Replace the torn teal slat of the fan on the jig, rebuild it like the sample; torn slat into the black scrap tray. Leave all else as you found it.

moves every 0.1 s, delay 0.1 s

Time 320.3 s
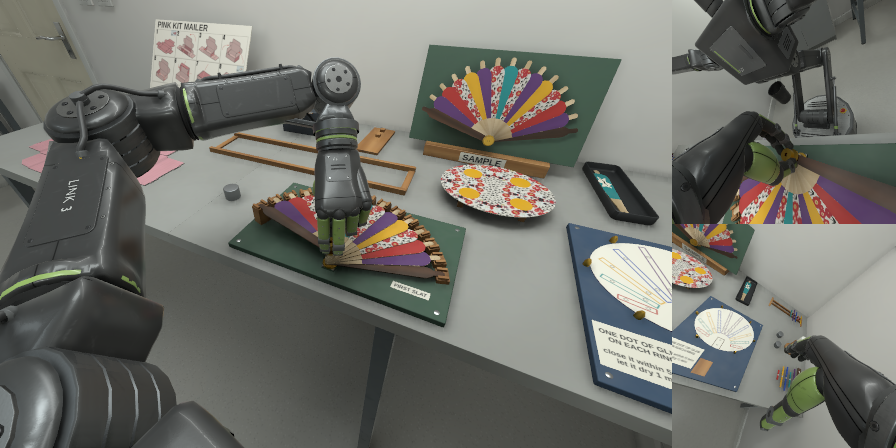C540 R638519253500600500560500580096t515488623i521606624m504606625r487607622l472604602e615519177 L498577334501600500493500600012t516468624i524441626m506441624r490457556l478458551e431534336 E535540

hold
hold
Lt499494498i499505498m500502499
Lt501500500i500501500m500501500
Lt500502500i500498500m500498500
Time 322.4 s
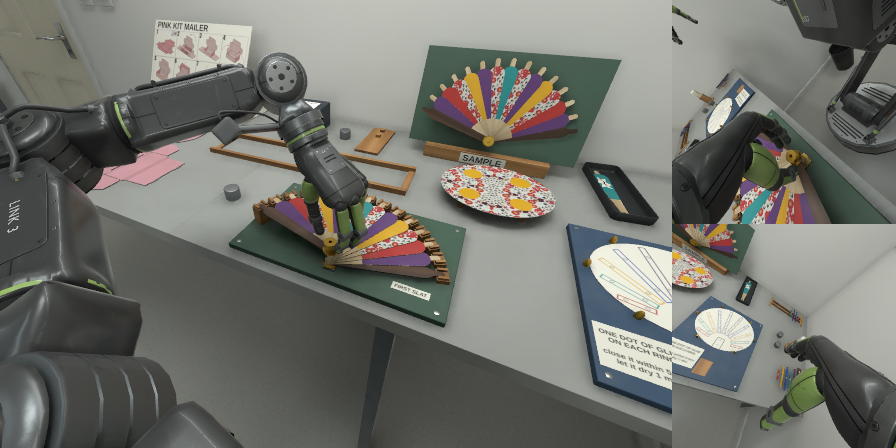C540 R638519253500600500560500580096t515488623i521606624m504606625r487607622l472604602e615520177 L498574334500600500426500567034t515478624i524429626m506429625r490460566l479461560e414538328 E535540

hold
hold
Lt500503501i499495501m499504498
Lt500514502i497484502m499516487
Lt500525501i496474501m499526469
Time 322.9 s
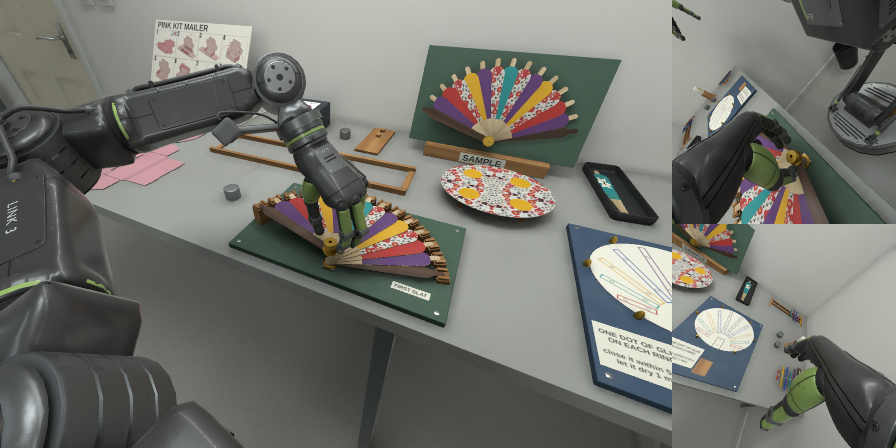C540 R638519253500600500560500580096t515488623i521606624m504606625r487607622l472604602e615520177 L498574334500600500426500567036t515480625i523426626m506431624r490460566l479461560e414538328 E535540

Lt500529498i495472497m500523460
Lt500522497i494481496m501511468
Lm501501481
Lm501500490
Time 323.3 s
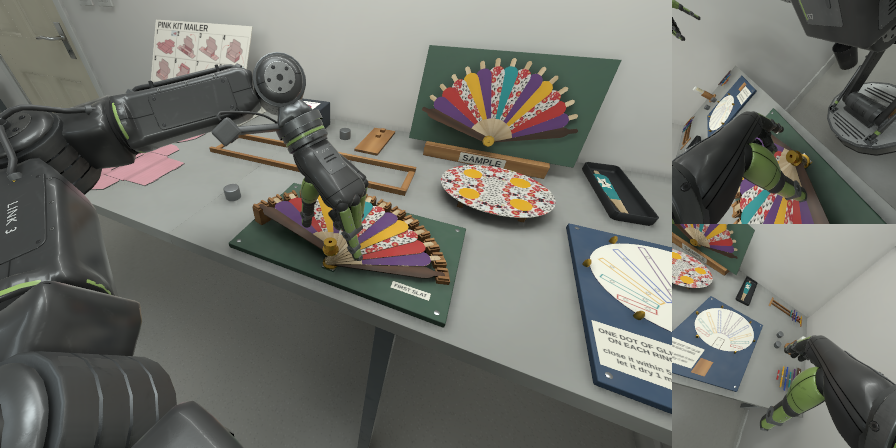C540 R638519253500600500560500580096t515488623i521606624m504606625r487607622l472604602e615520177 L498574334500600500426500567070t515511623i516396624m506456580r490460566l479461560e414538328 E535540

hold
L499499500t500495501i499506501m500501497
L499499500503500497500t500484501i499511501
L499498499506500495500i500513501
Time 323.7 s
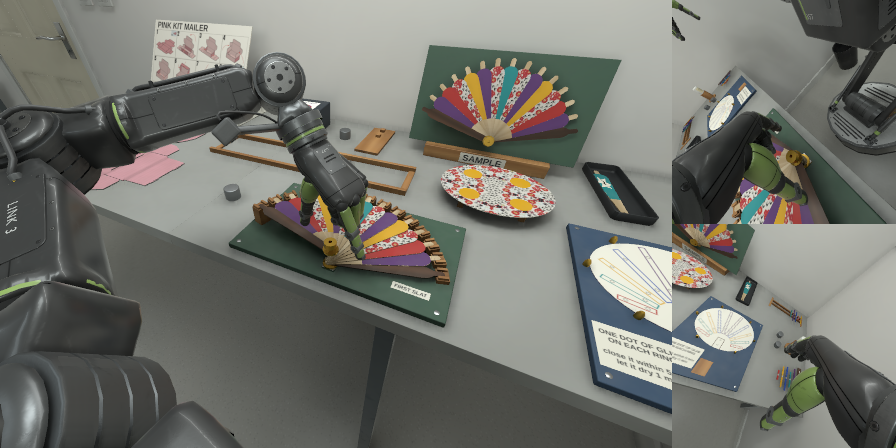C540 R638519253499600500560500580096t515488623i521606624m504606625r487607622l472604602e615520177 L498574335502600502426500568063t515506624i515401625m506456574r490460566l479461560e413538328 E535540

L498498498508501493500t500488500i500513500
L497498497509501491500t500488500i500513500
L497498498510501489500t500486500i500513500
L498498498511501489500t500486500i500513500
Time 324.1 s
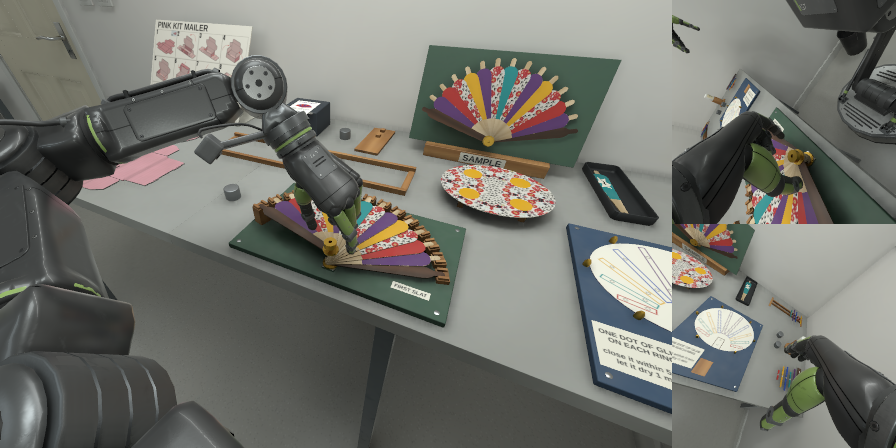C540 R638519253499600500560500580096t515488623i521606624m504606625r487607622l472604602e615520177 L498574334515598515427500568037t515489624i515417625m506456574r490460566l479461560e407542324 E535540

L498498498511501490500t500489500i500512500
L498498498511501490500t500491500i500511500
L498499498511501490500t500493500i500504500
L498499498511501490500t500498500i500504500
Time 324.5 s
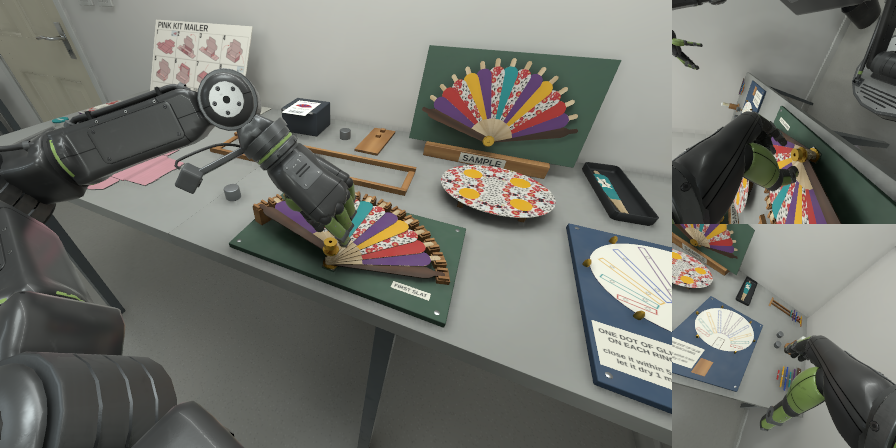C540 R638519253499600500560500580096t515488623i521606624m504606625r487607622l472604602e615520177 L497573334530590531428500570019t515477624i515430625m506457574r490460566l479461560e400547318 E535540

L498499498511501489500t500501500i500501500
L498499498511501489500t500497499i500506499m500500499r500500499l500500499
L498499498510501490500t500500499i499500500m500500501r500501500l500499500
L498499499510501491500t500494499i500505499m500500499r500500499l500500499
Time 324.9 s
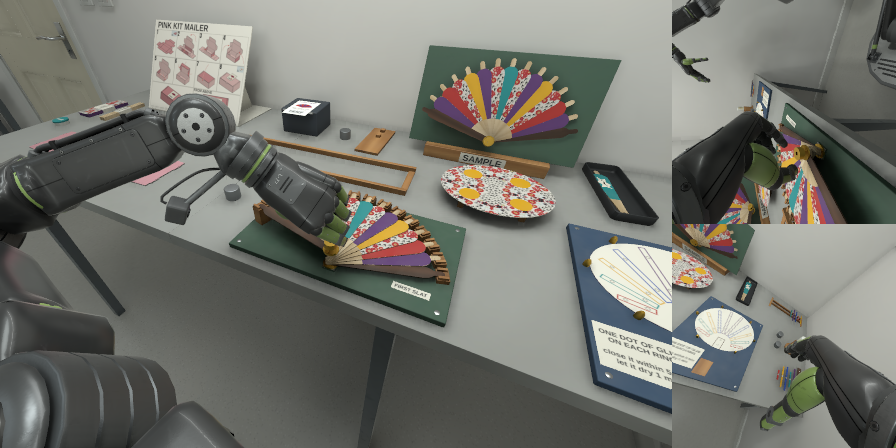C540 R638519253500600500560500580096t515488623i521606624m504606625r487607622l472604602e615520177 L497572334544578544429500571015t515475624i515433625m506457574r490460566l479461559e393552310 E535540

L499500499508500493500t501490498i501508498m500500497r500500497l500500498
L499500500505500495500t501487497i502513497l501500497e496510491
L500500500503500497500t500503501i500496501m500500501r500500501l500500501
Li499492502r500500502l500500502
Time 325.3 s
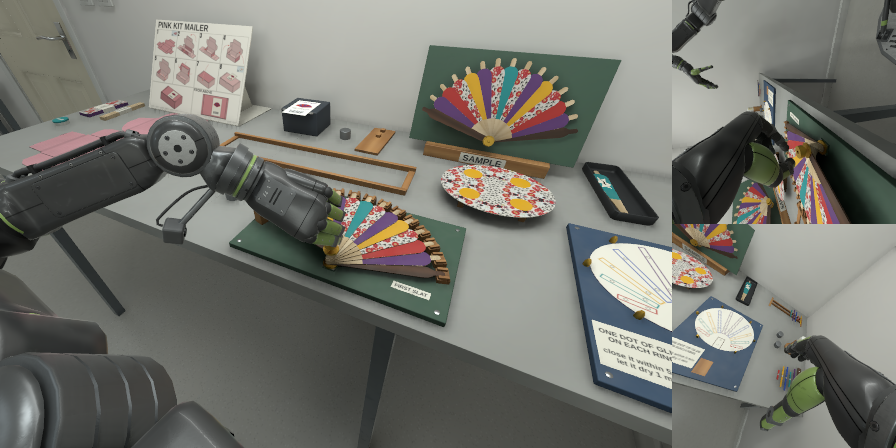C540 R638519253500600500560500580096t515488623i521606624m504606625r487607622l472604602e615519178 L497572334551570551429500571001t516465622i516441623m506457571r490460563l479461557e390556306 E535540

Ll500500502
Lr500500501l500500501
Lm500500501
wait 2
L500499500501501499500
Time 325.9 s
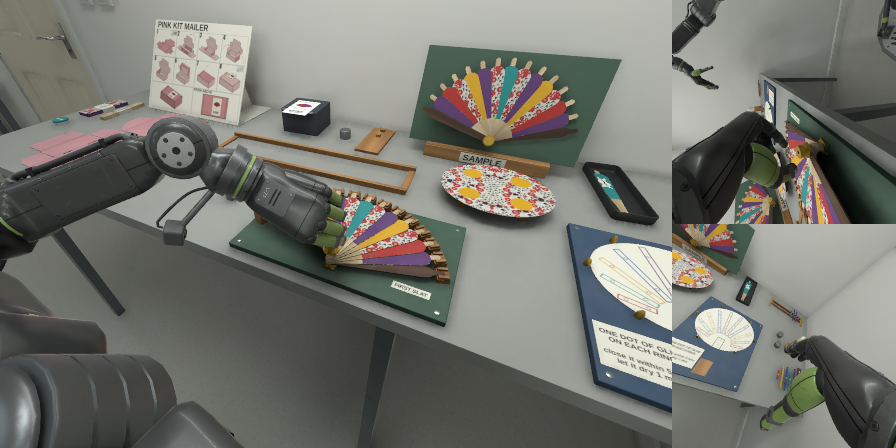C540 R638519253500600500560500580096t515488623i521606624m504606625r487607622l472604602e615519178 L497572334550570551429500571015t515474624i515432625m506457574r490460566l478461560e390556306 E535540

hold
L500500500500500500500
hold
L500499500
hold
L499502499503499497500
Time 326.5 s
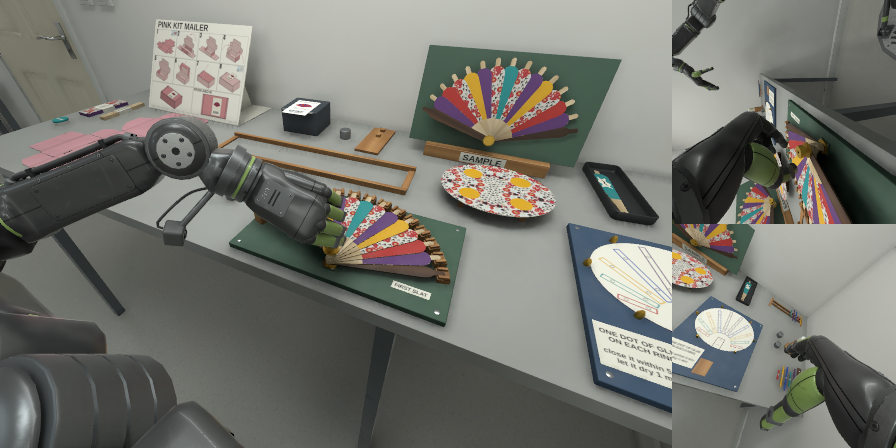C540 R638519253500600500560500580096t515488623i521606624m504606625r487607622l472604602e615519178 L497572334551569551430500571015t515474624i515432625m506457575r490460566l478461560e390556306 E535540

L499505498507497494500
L499509498510496491500
L499511498511496489500
L498512498510498491500
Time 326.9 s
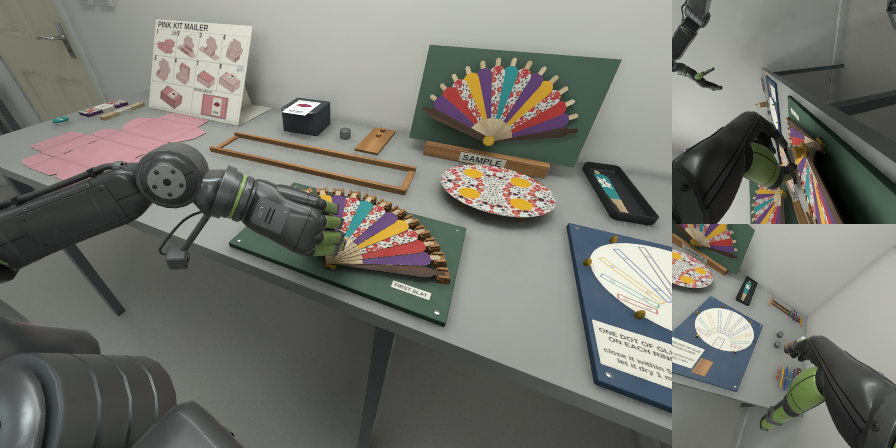C540 R638519253500600500560500580096t515488623i521606624m504606625r487607622l472604602e615519178 L497575334556555562426500567015t515474624i515432625m506457575r490460566l478461560e386562296 E535540

L499511498507499493500i500501500
L500507500504500496500t501492499i501507499m500500499r500500499l500500499e498509490
Lt500497500i500503500m500499500r500500501l501500500
Lt501490498i501509498m500500499r500500499l501500499
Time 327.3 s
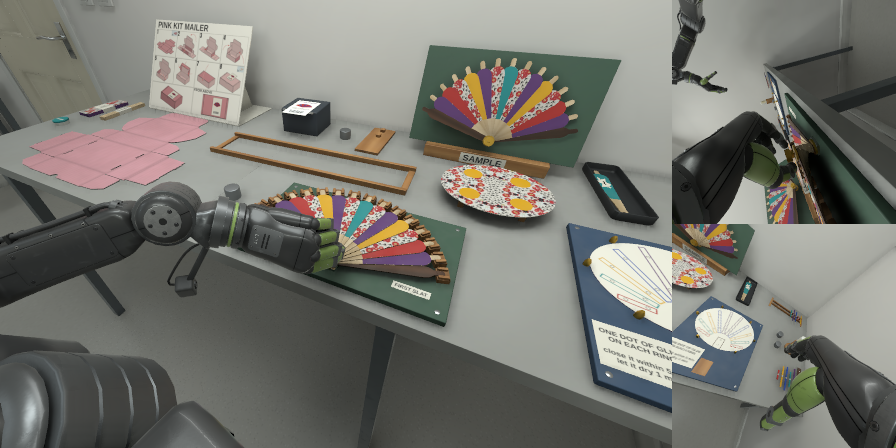C540 R638519253500600500560500580096t515488623i521606624m504606625r487607622l472604602e615519178 L497578334559546566426500567009t516470624i516436625m506457574r490460565l478461559e384565291 E535540

Lt499500501i499500501m500500501r500500501l500500501
Lt500494498i500506498m500500499r500500499l500500499
Lt501486496i502514496m500500497r500500497l500500498
Lt502484495i503515495
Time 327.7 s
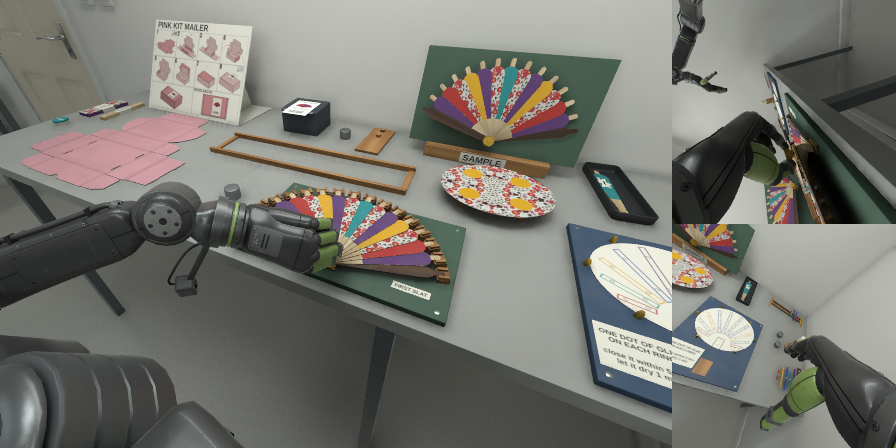C540 R638519253500600500560500580096t515488623i521606624m504606625r487607622l472604602e615520178 L497578334559546566426500567006t515468624i515438625m507456573r490460565l479461559e384565291 E535540

Lt501489497i502510497m500500497r500500497l501499497
Lt501490497i501509497m500500497r500500497
Li501510497m500500497l501499498
Lt501484495i502515495m500500497r500500497l500500498
Lm500500497r500500497l500500498
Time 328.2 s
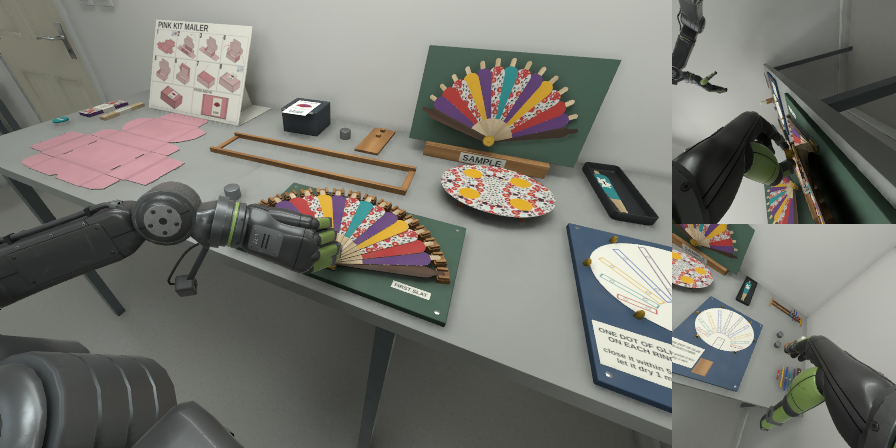C540 R638519253500600500560500580096t515488623i521606624m504606625r487607622l472604602e615520178 L497578334559546566426500567006t515468624i516438625m507456569r490460561l479460555e384565291 E535540

Li502516495m500500497l500500498
Lt502481493i503519493m500500497r500499498l500499498
Lt503474490i505525489m500500497l500499498
Lt503475490i505524489m500499498
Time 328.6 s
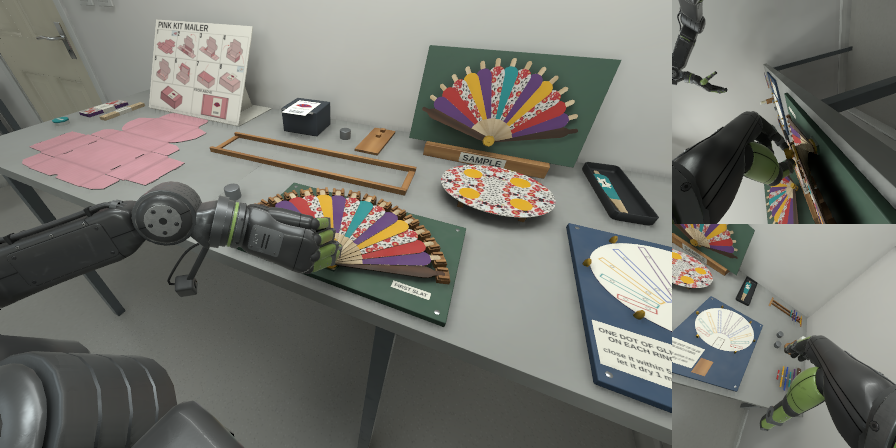C540 R638519253500600500560500580096t515488623i521606624m504606625r487607622l472604602e615520178 L497578334559547566426500567005t515467624i515439625m507456565r490460558l479459553e384565291 E535540

Li505524490m500499498r499499499l500499499
Lt503471488i505527488
Lt504466484i507532484
Lr500499499
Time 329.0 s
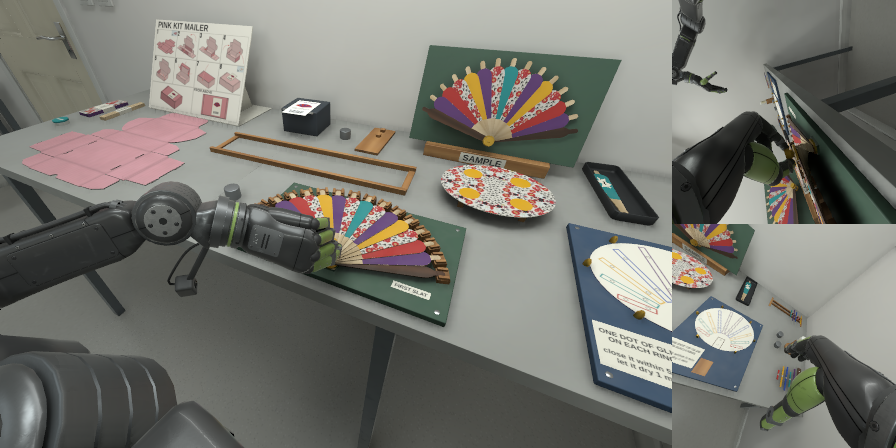C540 R638519253500600500560500580096t515488623i521606624m504606625r487607622l472604602e615520178 L497578334559546566426500567005t515467624i516439625m507455563r490459557l478458551e384565291 E535540

Lt504467485
Lt504469486i506530485r500499499
hold
Lt503471487i505528487r500499499
Lt503472488i505527488
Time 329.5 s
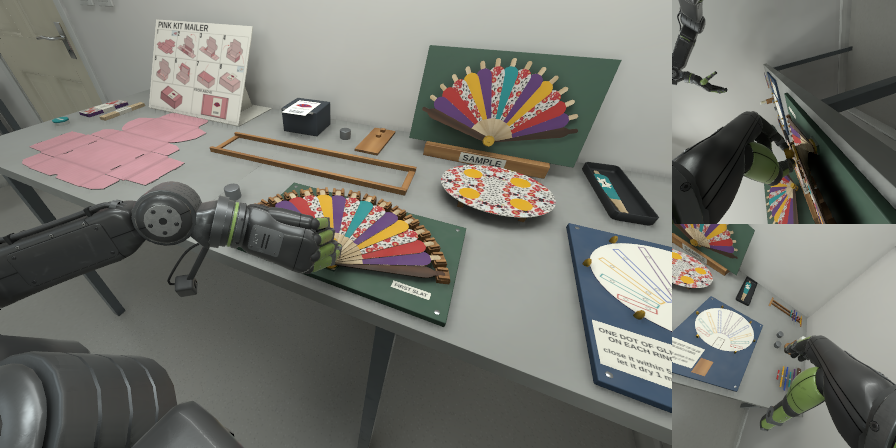C540 R638519253500600500560500580096t515488623i521606624m504606625r487607622l472604602e615520178 L497578334559546566426500567005t515467624i516439625m507455563r490457556l478458551e384565291 E535540

Lt503473489i505526488
Lt503474489
L501500501i505526489
Lt503475490i505525489
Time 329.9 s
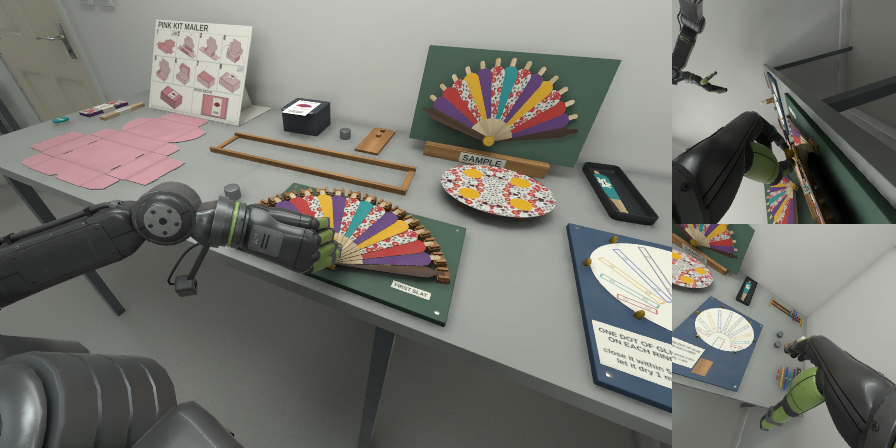C540 R638519253500600500560500580096t515488623i521606624m504606625r487607622l472604602e615520178 L497578334559546566426500567005t515467624i515439625m507455563r490457556l478458551e384565292 E535540

hold
hold
L500500501500505500500
L499500502500510500500
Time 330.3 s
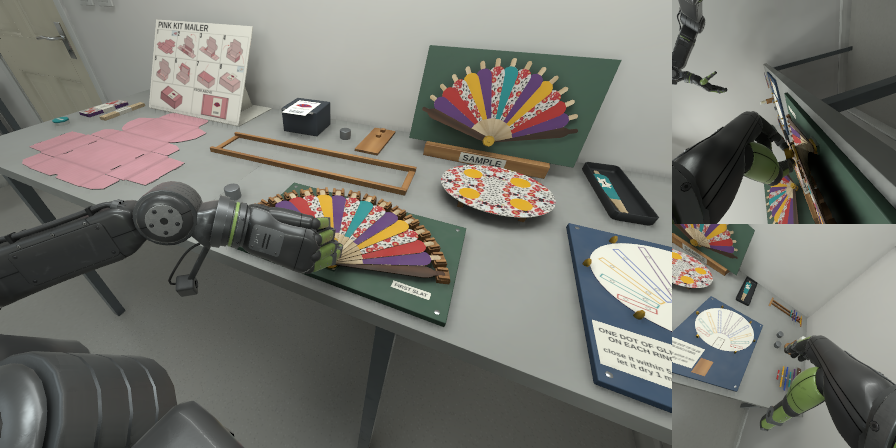C540 R638519253500600500560500580096t515488623i521606624m504606625r487607622l472604602e615520178 L497578334561546564428500569005t515467624i515439625m507455563r490457556l478458551e384565292 E535540

L499500502500512500500
L499500502500512500500
L499500502500512500500t503474489i505527488
L499500502500512500500
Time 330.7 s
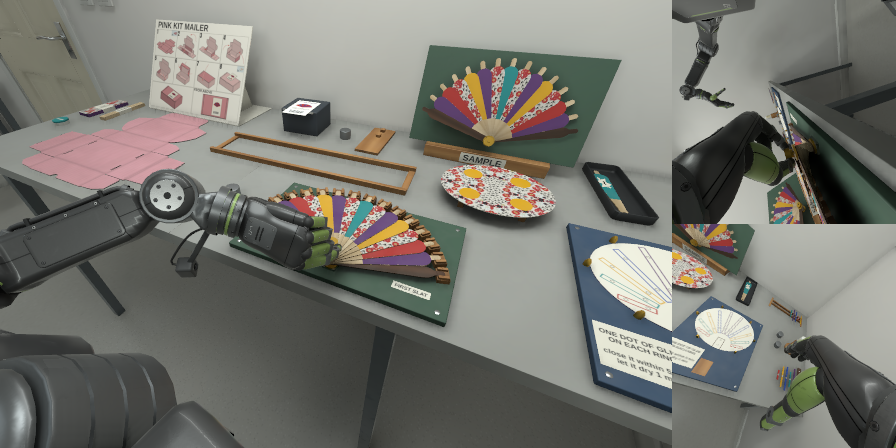C540 R638519253500600500560500580096t515488623i521606624m504606625r487607622l472604602e615520178 L497578334572546552441500581005t516466624i515438625m507455563r490457556l478458551e386566295 E535540

L500500502500512500500
L500500502500512501500i505528487
L499500502500512501500
L500500502500511500500
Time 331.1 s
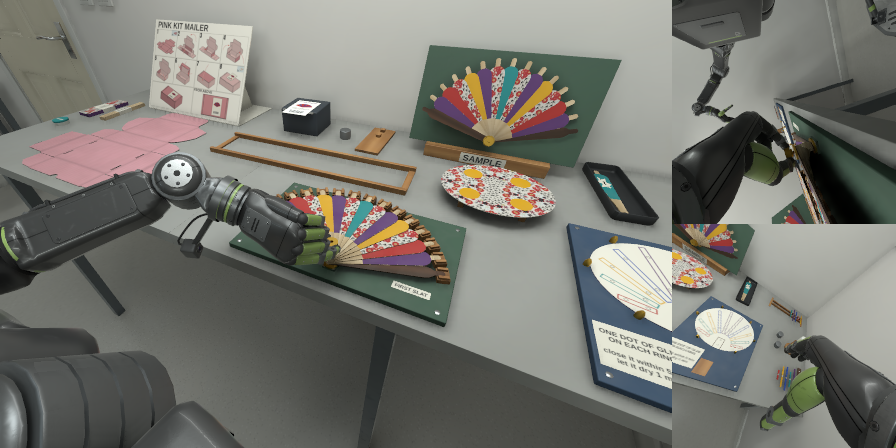C540 R638519253500600500560500580096t515488623i521606624m504606625r487607622l472604602e615520178 L497578334580547539457499590004t516466623i515438625m507455563r490457556l478458551e388563300 E535540

L500500501500507500500
hold
hold
Lt501481493i504523491
Lt500493498i501508498
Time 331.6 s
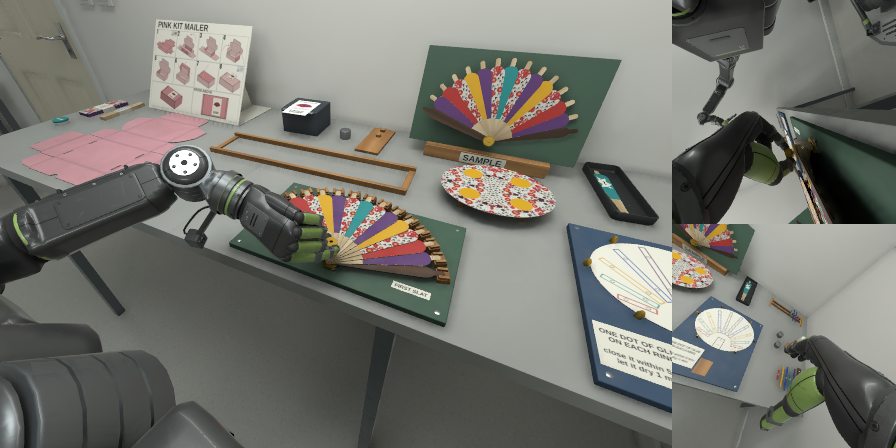C540 R638519253500600500560500580096t515488623i521606624m504606625r487607622l472604602e615520178 L497578334582546534462499592004t516466623i515438625m507455563r490457556l478458551e389562302 E535540

Lt500501500i500499500
Lt500503500i500497500
Lt500505500i500496500
Lt500509500i500493499m500501505r500502504l501502502
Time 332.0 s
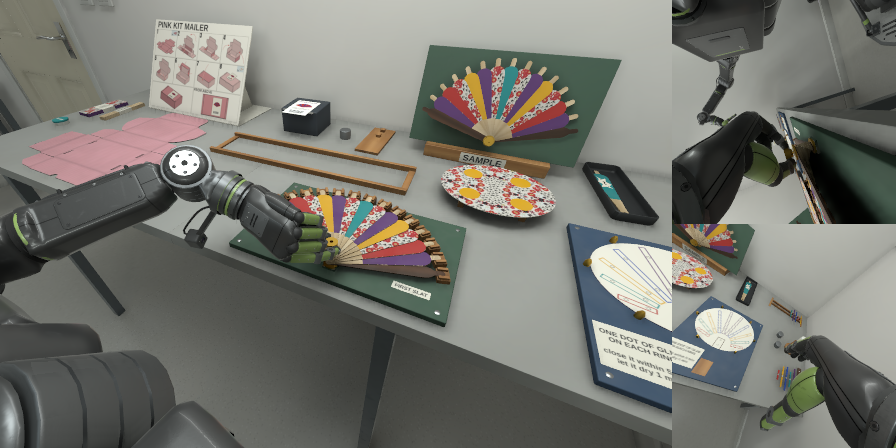C540 R638519253500600500560500580096t515488623i521606624m504606625r487607622l472604602e615520178 L497578334582546534462499593008t516468623i515435626m507455563r490457556l478458551e389562302 E535540

Lt499509501i500495500m500501506r500501504l500501503
Lt499506501m500500506r500502507l501502506
L500497500t499507500i500495500m499500506
L500489500t500514500i500486500m499500506r500500504l500500503
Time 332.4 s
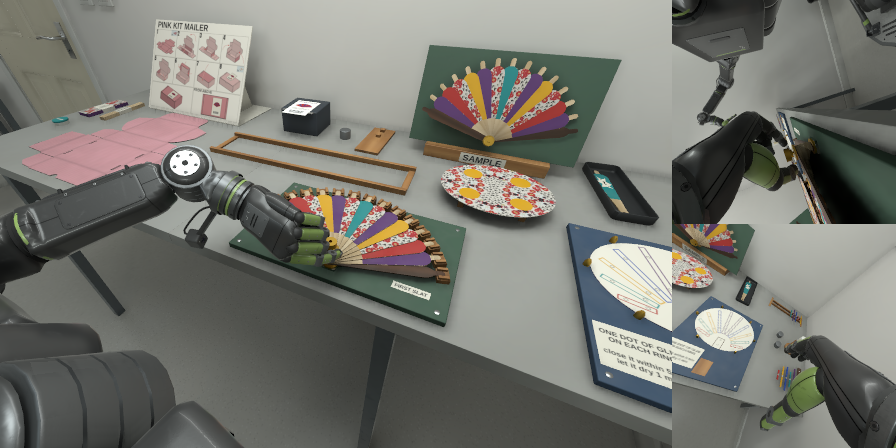C540 R638519253500600500560500580096t515488623i521606624m504606625r487607622l472604602e615519178 L497578334582547534462499593021t515478624i515429625m507456570r490459562l479461557e389562302 E535540

L499480500498500501500t500513500i500487500m500500502r500500502l500500502
L490474498490496503500m500500502r500500502l500500502
L479471496481490506500
L469473494474484510500r500500502e496511488
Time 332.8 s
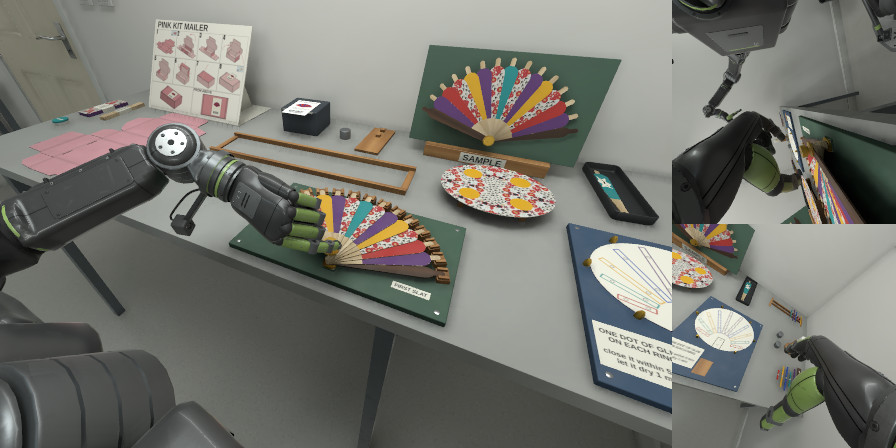C540 R638519253500600500560500580096t515488623i521606624m504606625r487607622l472604602e615519178 L492568333577555532456511589039t515490624i515416625m506456573r490459565l479461559e388562301 E535540

L464477494470480512500m500500501r500501501
L463479494469477513500
L464481493470476514500
L466481493474475514500
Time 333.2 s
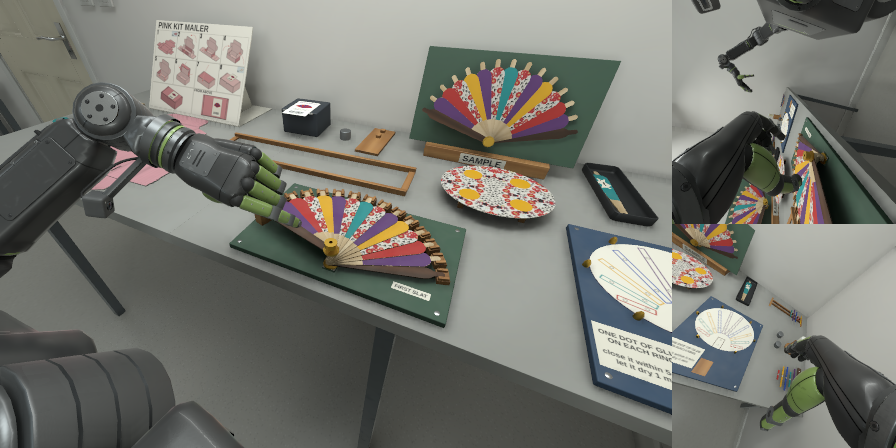C540 R638519253500600500560500580096t515488623i521606624m504606625r487607622l472604602e615520177 L475560330554581523426533559040t515491624i515416625m506456574r490460566l479461559e386566295 E535540

L468483494478475514500
L474486495483479513500
L481489497487484510500
L491494499493491506500
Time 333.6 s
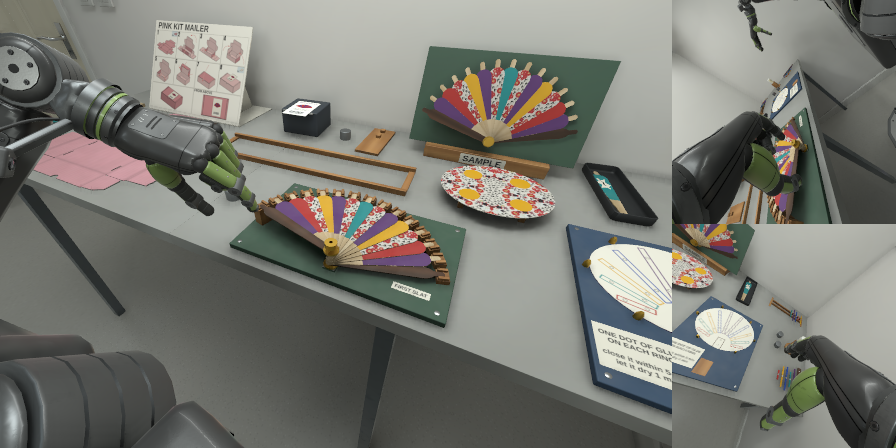C540 R638519253500600500560500580096t515488623i521606624m504606625r487607622l472604602e615520178 L462554328532594513407528524040t515491624i515416625m506456574r490460566l479461559e385564293 E535540

L498498500498497502500
hold
hold
hold
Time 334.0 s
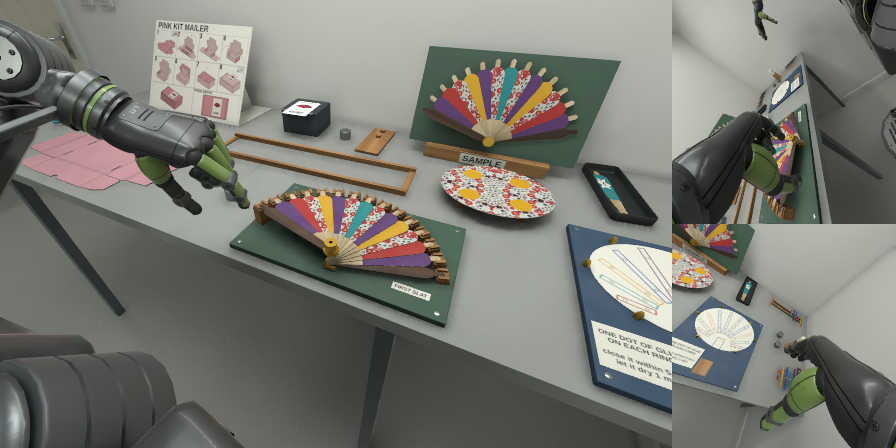C540 R638519253500600500560500580096t515488623i521606624m504606625r487607622l472604602e615520177 L461554328530595512406527520040t515491624i515416625m506456574r490460566l479461559e385564294 E535540

hold
hold
hold
hold
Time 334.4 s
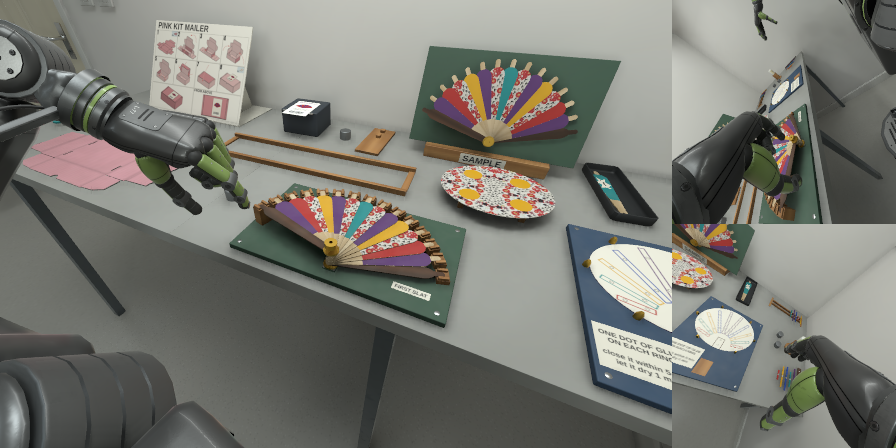C540 R638519253500600500560500580096t515488623i521606624m504606625r487607622l472604602e615520177 L461554328530595512406527521040t515491624i515416625m506456574r490460566l479461559e385564294 E535540

hold
hold
hold
hold
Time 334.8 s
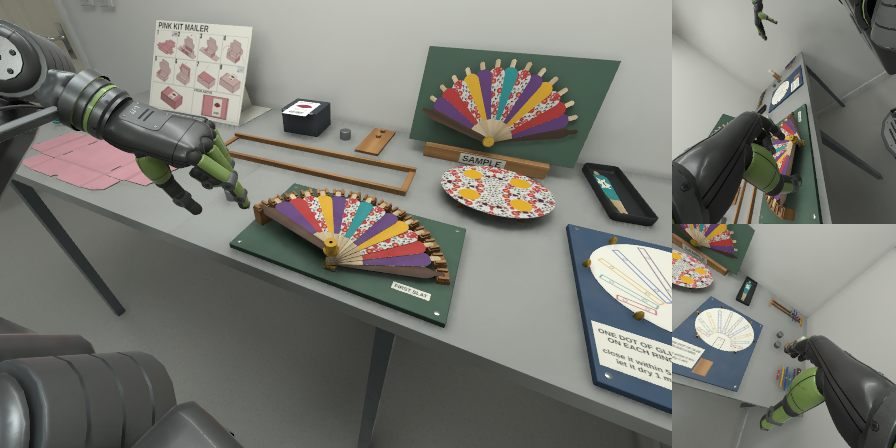C540 R638519253500600500560500580096t515488623i521606624m504606625r487607622l472604602e615520177 L461554328530595512406527521040t515491624i515416625m506456574r490460566l479461559e385564294 E535540

done
